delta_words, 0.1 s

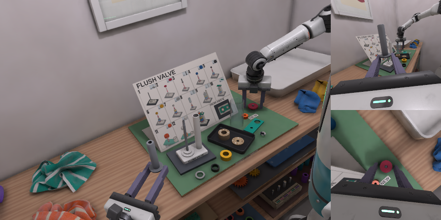R 317 645 924, 8 97 24, 94 0 -34, 61. L -103 506 464, 42 0 91, 91 0 -42, 39. Base. Camera 682, -9 55 83, 99 15 0

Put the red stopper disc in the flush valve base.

R right 1 close 20 L right 0 close 10 B500500500
